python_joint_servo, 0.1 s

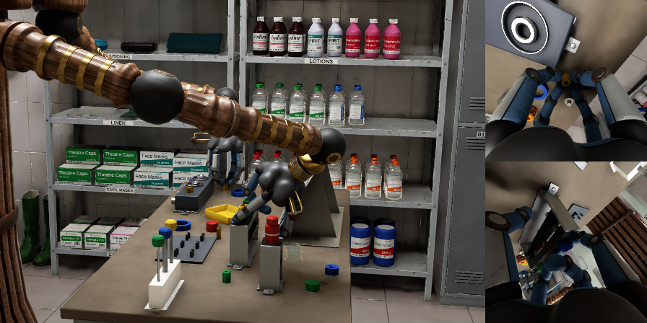R joints 14 74 -98 48 120 -103 -130, 654 -33 124, -70 22 -68, -66 15 73, 46, tips 0 -91 179, 23 3 182, 0 -26 113, -27 0 181. L joints 96 69 -101 96 67 -81 -19, 489 672 37, 0 0 -100, -92 39 0, 28, tips 0 24 179, 24 0 179, 0 -24 178, -24 0 178. Torso joints 412. Base. Camera 872 -1638 601, -14 97 -21, 99 14 1
right.servo_j([0.236, 1.287, -1.702, 0.839, 2.098, -1.792, -2.272])
right.gripper.move(0.046)
right.move_thumb(0.000, -0.091, 0.179)
right.move_index(0.023, 0.003, 0.182)
right.move_middle(0.000, -0.026, 0.113)
right.move_ring(-0.027, 0.000, 0.181)
left.servo_j([1.677, 1.196, -1.767, 1.669, 1.176, -1.420, -0.340])
left.gripper.move(0.028)
left.move_thumb(0.000, 0.024, 0.179)
left.move_index(0.024, 0.000, 0.179)
left.move_middle(0.000, -0.024, 0.178)
left.move_ring(-0.024, 0.000, 0.178)
torso.move(0.412)
base.move(0.000, 0.000, 0.000)

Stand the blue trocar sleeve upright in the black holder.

right.servo_j([0.236, 1.287, -1.702, 0.839, 2.098, -1.791, -2.272])
right.move_index(0.027, 0.000, 0.182)
right.move_middle(0.000, -0.025, 0.114)
right.move_ring(-0.027, -0.001, 0.181)
left.servo_j([1.678, 1.190, -1.772, 1.666, 1.168, -1.414, -0.340])
left.move_index(0.025, 0.000, 0.179)
left.move_middle(0.000, -0.024, 0.179)
left.move_ring(-0.025, 0.000, 0.179)
